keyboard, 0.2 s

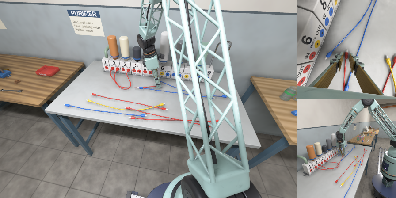R 74 615 790, 26 96 0, 1 -1 -100, 27. Base. Head -24 45. Camera 651, 0 70 71, 100 0 0

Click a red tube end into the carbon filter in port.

> f8
